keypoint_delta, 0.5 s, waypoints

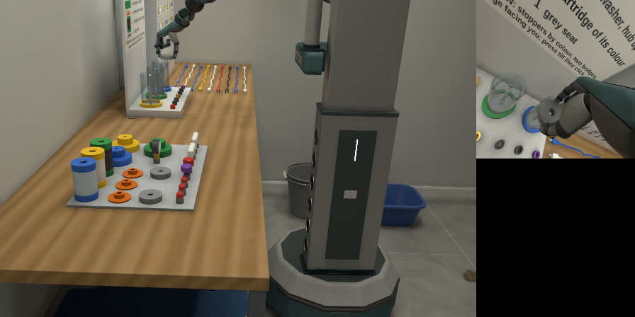R -279 335 1966, 0 100 0, -97 0 24, 31, tips 15 15 124, 15 77 125, 6 45 63. Base. Camera 518, 1 37 93, 100 -3 0

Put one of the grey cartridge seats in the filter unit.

R500500500486499504515499496t501517498i502483497m500500500 B532500495
